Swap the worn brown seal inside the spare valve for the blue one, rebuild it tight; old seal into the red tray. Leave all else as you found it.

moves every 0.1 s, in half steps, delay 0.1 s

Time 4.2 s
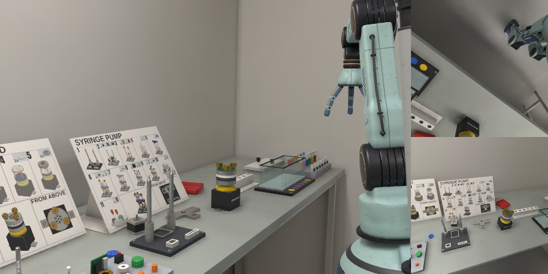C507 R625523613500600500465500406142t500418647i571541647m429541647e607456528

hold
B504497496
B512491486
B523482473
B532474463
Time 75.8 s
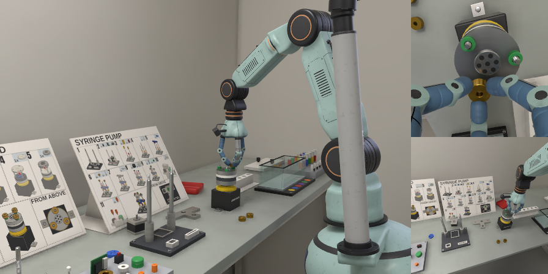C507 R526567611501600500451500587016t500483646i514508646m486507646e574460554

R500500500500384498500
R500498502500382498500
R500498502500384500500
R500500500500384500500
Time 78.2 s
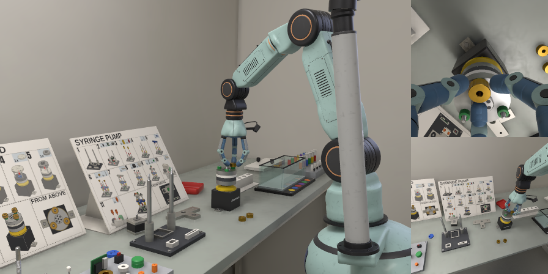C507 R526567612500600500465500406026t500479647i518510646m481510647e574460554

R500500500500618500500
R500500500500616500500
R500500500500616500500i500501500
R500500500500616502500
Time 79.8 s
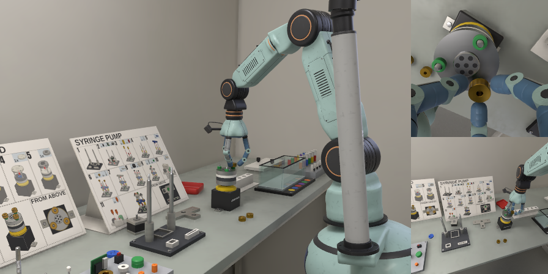C507 R526567611501600500568500573026t500479647i518511646m481510647e574460555

R500500500502616500500
R500500500500618502500
R500500500500618502500
R500500500500616500500
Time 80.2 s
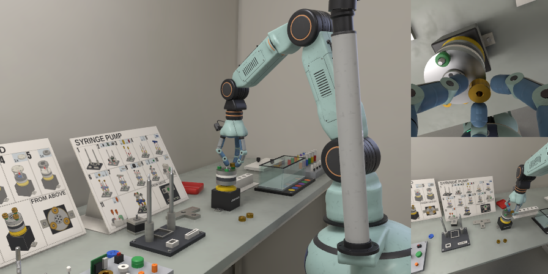C507 R526567611500600500600500494026t500479647i518511646m481510647e574460555

R500500500500608500500t500505500i497497500m505498500
R500500500500570500500
R500500500500526500500t500505500i496498500m505498500
Rt500501500i498499500
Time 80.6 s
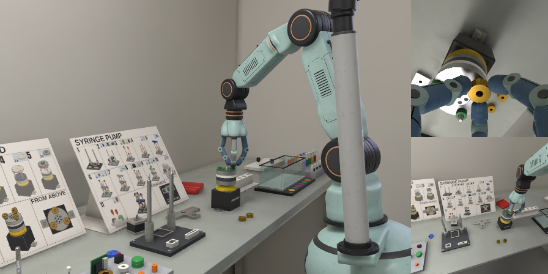C507 R526567611500600500583500443020t500482647i516509647m485509647e574460555

Rt500505497i494497497m507496496
R500500500t500510495i488493493m512492492
Rt500513493i483491490m517490489
R500498500500492500500t500512494m516490490
R500498500500452500500m515490491
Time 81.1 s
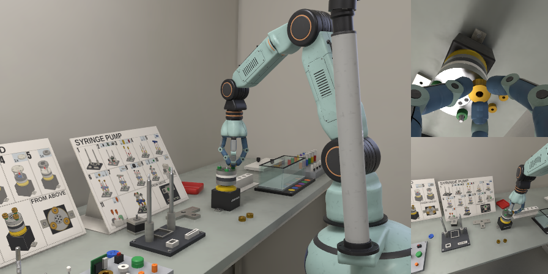C507 R526567611500600500584500446016t500484646i515508646m486508646e574460555

R500498500500408500500i485492492
R500498500500386500500m516491491
R500498500500382500500
R500498500500384500500
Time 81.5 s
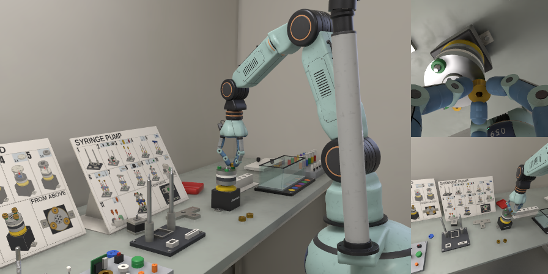C507 R526567612500600500598500519016t500484646i514508646m486508646e574460555

R500498500500382500500
R500498500500384500500
R500498500500384500500
R500498500500384500500
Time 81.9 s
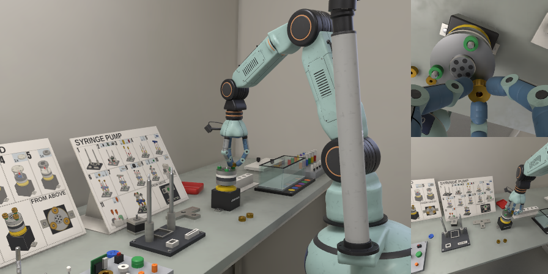C507 R526567611500600500547500588016t500484646i514508646m486508646e574460555

R500498500500384500500
R500498500500384500500
R500498500500384498500
R500498500500382498500
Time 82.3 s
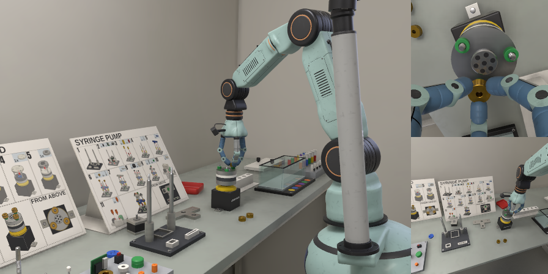C507 R526567611500600500462500593016t500484646i514508646m486508646e574460554

R500498502500382500500
R500498502500382500500
R500498500500384500500
R500498502500382498500
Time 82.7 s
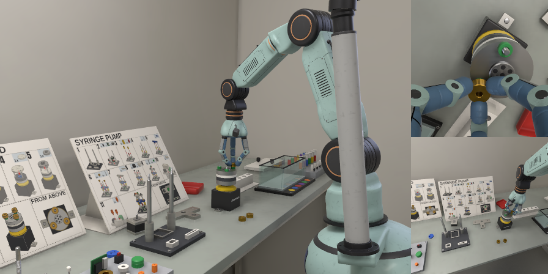C507 R526567611500600500404500529016t500484646i514508646m486508646e575460554

R500498502500384498500
R500498500500384500500
R500498500500382500500
R500498502500382500500
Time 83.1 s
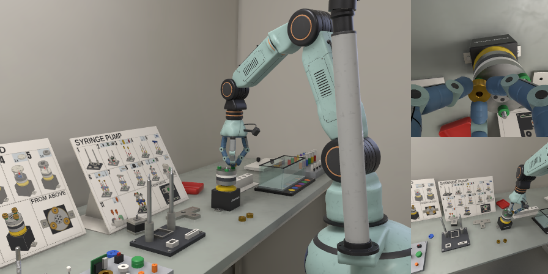C507 R526567611500600500417500444016t500484646i514508646m486508646e575460554

R500498500500384498500
R500498500500384498500
R498498500500382500500
R500498500500384500500
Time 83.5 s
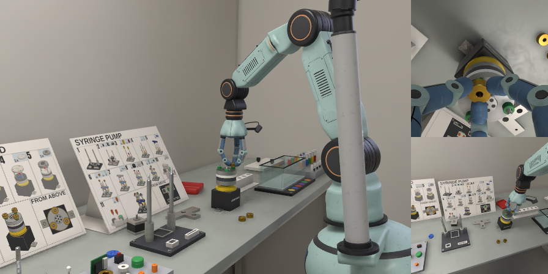C507 R526567611501600500491500400016t500484646i514508646m486508646e574460555

R500498500500392500500t500509496i489493494m513494493
R500498500500428500500t500503499i496498498m505498498
R500498500500472500500t500499500i501501500m499500500
R500498500500494500500t500497500i503502500m497501500
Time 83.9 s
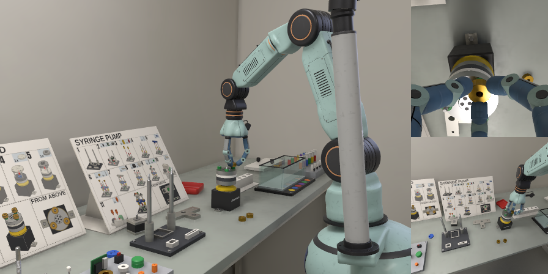C507 R526567612500600500543500410019t500483646i515509646m485508647e575460554

Ri502501500
R500500500
Rm499501500
Rt500499500i501500500m499501500
Ri501501500m499501500
Rt500499500
R500502500
Rt500499500
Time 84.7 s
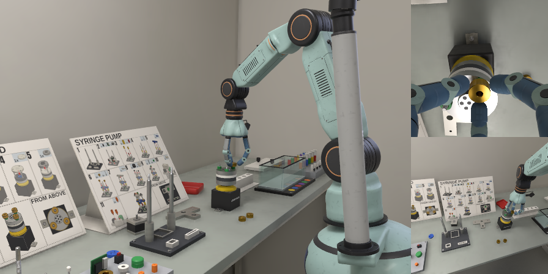C507 R526567612500600500543500410025t500480646i518510646m482510646e574460554

hold
hold
R500500500500548500500
R500500500500598500500
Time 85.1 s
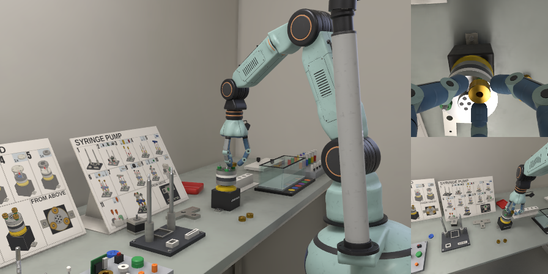C507 R526567612500600500530500405026t500479646i518511646m482510646e574460555

R500500500500616500500
R498500500500618500500
R498500500500616500500
R500500500500616500500
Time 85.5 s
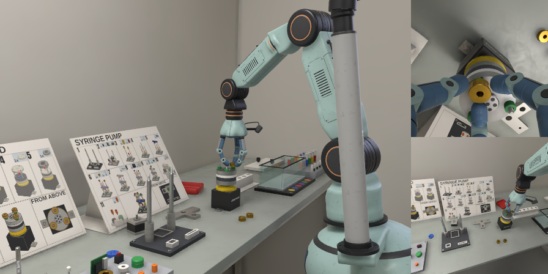C507 R526567612501600500445500416026t500479646i518511646m482510646e574460555

R500500500500616500500
R500500500500616500500
R500500500502618500500
R500500500502618500500
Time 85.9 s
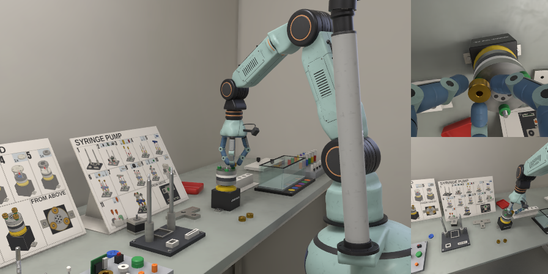C507 R526567612501600500401501490026t500479646i518511646m482510646e574460555

R500500500500616502500
R500500500500616502500
R500498500500616500500
R500500500500616500500
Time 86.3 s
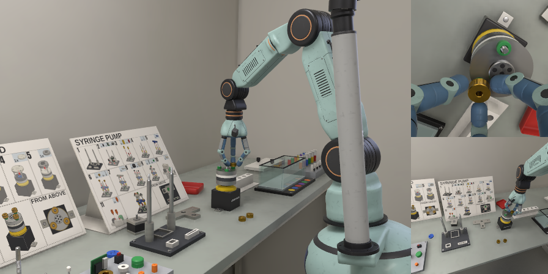C507 R526567612501600500429500570026t500479646i518511646m482510646e574460555

R500500500500616502500
R500500500500616502500
R500500500500616500500
R500500500500616500500
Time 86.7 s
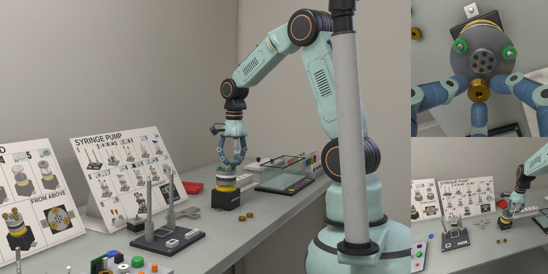C507 R526567612501600500509500600026t500479646i518511646m482510646e574460555

R500500500500616500500
R500500500500616502500
R500500500502616501500
R500500500500618500500
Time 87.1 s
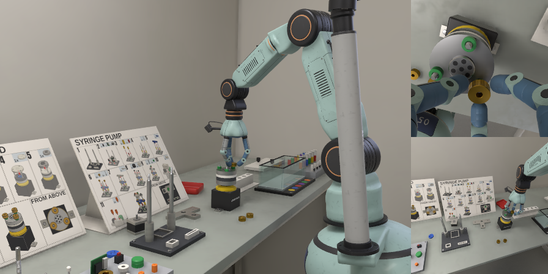C507 R526567612500600500582500557026t500479646i518511646m482510646e574460554

R500500500500618500500
R500500500500616500500
R500500500500616500500
R500500500500608500500t500504500i497498500m504498500
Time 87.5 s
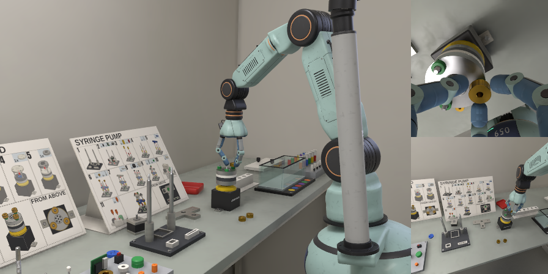C507 R526567612500600500596500473026t500479646i518511646m482510646e574460555

R500500500500572500500
R500500500502528500500t500504500i497498500m504498500
Rt500504501i499499501m501500500
R500500500500500500500t500502500i501500500m500500499
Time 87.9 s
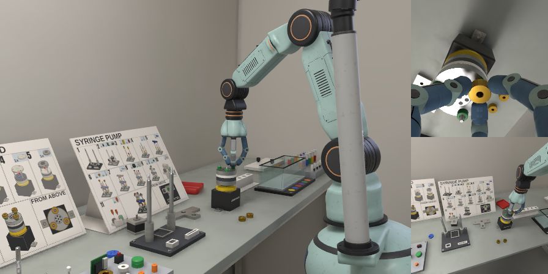C507 R526567612501600501582500443020t500483647i516509647m484509647e574460554

Rt500503498i494497497m507496497
Rt500508495i487493493m513492493
R500500500500492500500
R500500500500450500500i489494494
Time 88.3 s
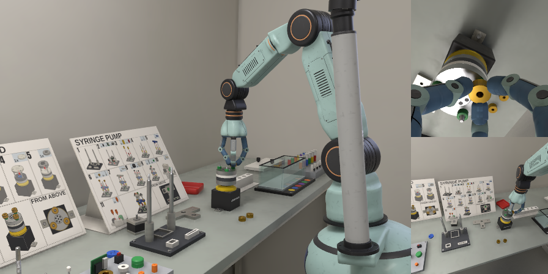C507 R526567611500600500583500445017t500484646i514509646m485509646e574460555

R500498500500406500500i490494495
R500498500500386500500i490493495m512493494
R500498500500382500500t500509496i488492494m514492493
R500498500500384500500t500511495i487491493m516492492
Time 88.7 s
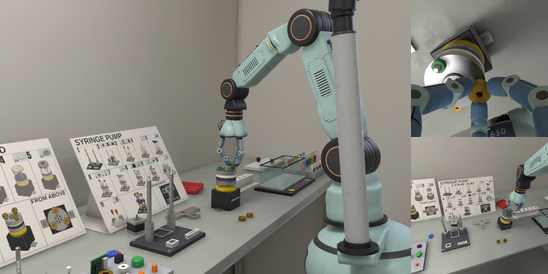C507 R526567612500600500598500520017t500484646i514509646m485508646e574460554

R500500500500382500500i486490491m517491491
R500500500500384498500i487490492
R500498500500384498500
R500498500500384500500
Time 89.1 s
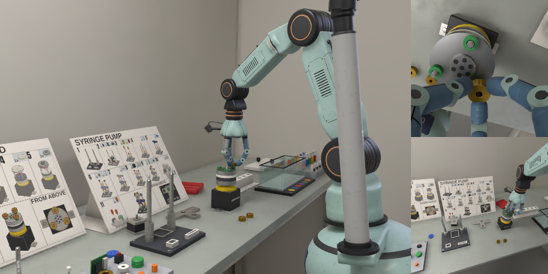C507 R526567612501600500547499588016t500484646i514508646m486508646e574460554

R500498500498384500500
R500500500500384500500
R500500500500382500500
R500498500500382498500
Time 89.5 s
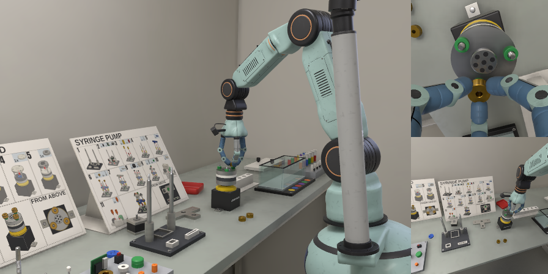C507 R526567612500600500462500592016t500484646i514508646m486508646e575460554

R500498500500382498500
R500498500500384500500t500512494m515492492
R500498500500384500500
R500500500500384498500
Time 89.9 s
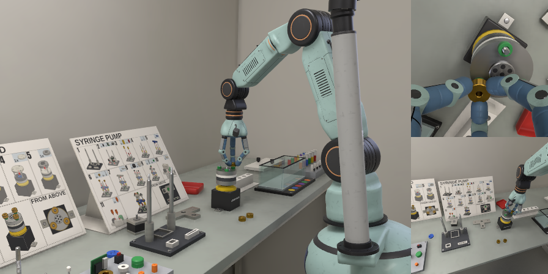C507 R526567611500600500404500529016t500484646i514508646m486508646e575460554

R500500500500384498500
R500498500500384500500
R500498500500382500500
R500500500500382500500
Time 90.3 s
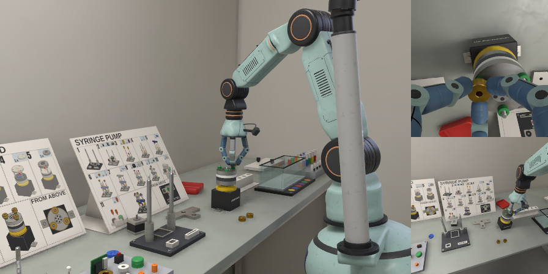C507 R526567611500600500417500444016t500484646i514508646m486508646e575460554

R500500500500384500500
R500498500500384498500
R500498500500382498500
R500500500500384500500
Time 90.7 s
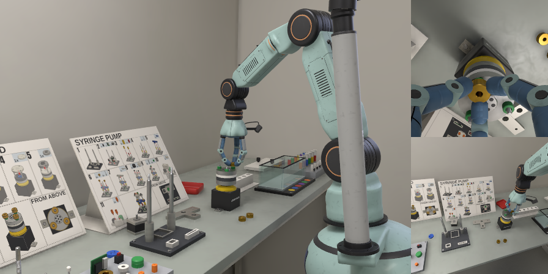C507 R526567611501600500490500400016t500484646i514508646m486508646e574460554

R500498500500390500500t500509496i490493494m511493494
R500498500500430500500t500503498i496497498m504497498
R498500500500474500500t500499500i501500500m499501500
R500500500500494500500t500497500i503501500m497502500
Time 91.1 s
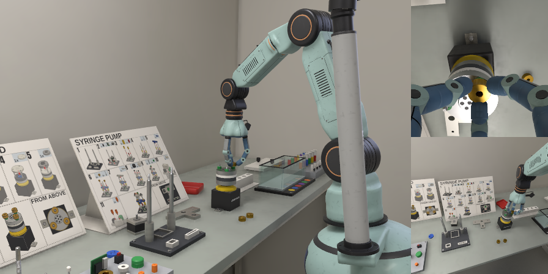C507 R526567611500600500542500409019t500483646i515509646m485509647e574460554

Ri502501500
R500500500
hold
R500500500500508500500t500499500m499501500
R500500500500548500500i501501500
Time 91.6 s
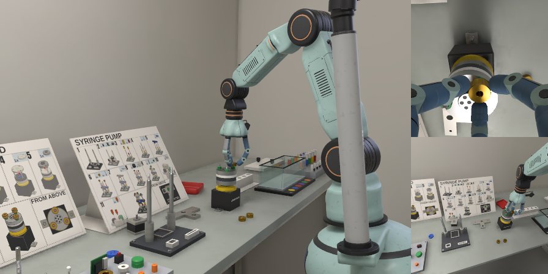C507 R526567611500600500542500409023t500480646i517510646m483510646e574460554

R500500500500592500500
R500500500500614500500
R500500500500616500500t500499500
R500500500500616500500
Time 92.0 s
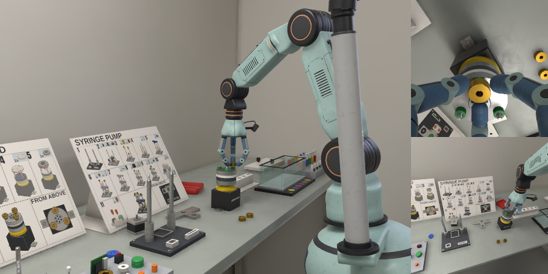C507 R526567611501600500476500403025t500480646i518510646m482511646e574460554

R500500500500618500500
R500500500500616500500
R500500500500618500500
R500500500502616500500
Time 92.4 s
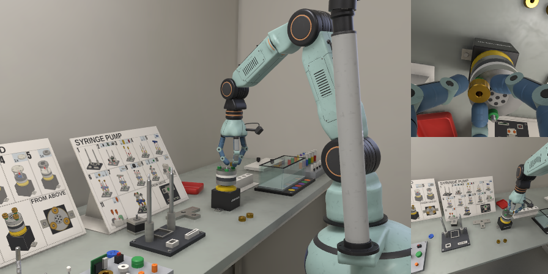C507 R526567611500600500410500457026t500479646i518511646m482511646e574460555

R500500502502616500500
R500500500500618502500
R500500500500618502500
R500500500500618500500
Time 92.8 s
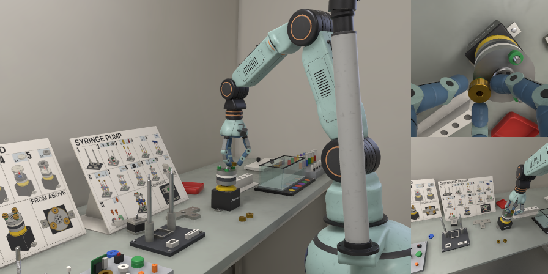C507 R526567611500600500410500543026t500479646i518511646m482511646e575460554

R500500500500616500500
R500500500500616502500
R500500500500616502500
R500500500500618500500
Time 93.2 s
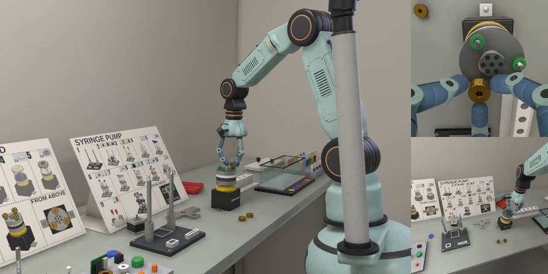C507 R526567611500600500476500597026t500479646i518511646m482511646e575460554

R500500500500616500500
R500500500500616500500
R500500500500618502500
R500500500502616501500
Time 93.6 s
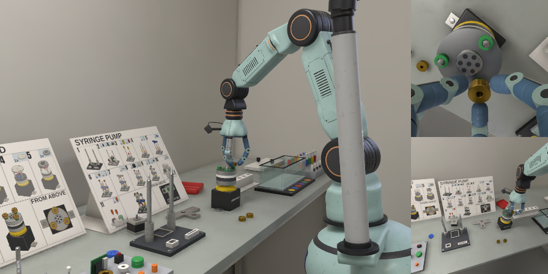C507 R526567611501600500560500580026t500479646i518511646m482511646e574460555

R500500500500616500500
R500500500500616500500
R500500500500616500500
R500500500500616500500
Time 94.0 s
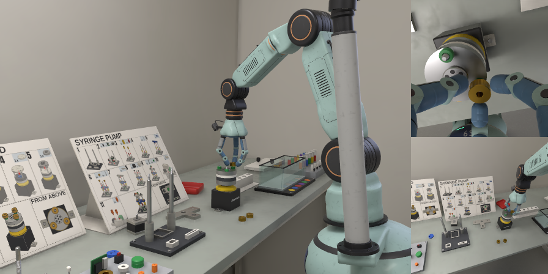C507 R526567612500600500600500505026t500479646i518511646m482511646e574460554

R500500500500608500500t500504500i497498500m504497500
R500500500502570500500
R500500500502528500500i496498500m504497500
Rt500504501i496498501m500500499
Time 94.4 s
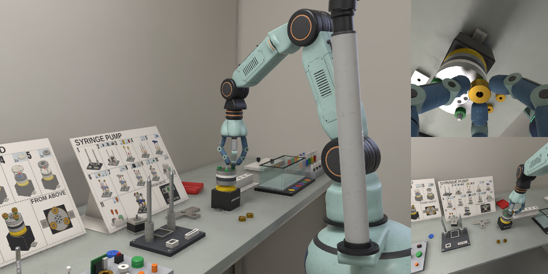C507 R526567611501600500583500444021t500482646i516509646m484509647e574460554

Rt500499500i500499500m501499499
Rt500504498i494497497m508495497
R500500500t500508495i489494493m513492494
R500500500500492500500t500509496
